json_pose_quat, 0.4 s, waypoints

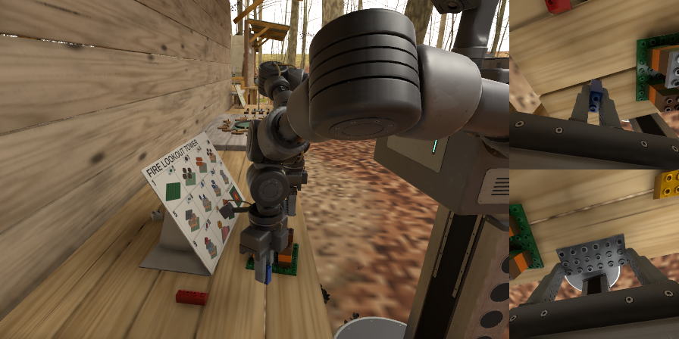R 384 -166 831, 0 0 -100, -13 -99 0, 95. L 501 144 830, 0 0 -100, -61 -79 0, 15. Base. Camera 557 622 1237, -7 -94 -34, -100 7 1
{"right": {"position": [0.384, -0.166, 0.831], "rotation": [0.001, -0.998, 0.063, -0.001], "gripper": 0.095}, "left": {"position": [0.501, 0.144, 0.830], "rotation": [0.001, 0.947, -0.321, 0.003], "gripper": 0.015}, "base": [0.000, 0.000, 0.000]}

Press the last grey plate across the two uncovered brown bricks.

{"right": {"position": [0.415, -0.042, 0.885], "rotation": [0.002, -0.995, 0.099, 0.001], "gripper": 0.085}, "left": {"position": [0.571, 0.155, 0.883], "gripper": 0.000}}
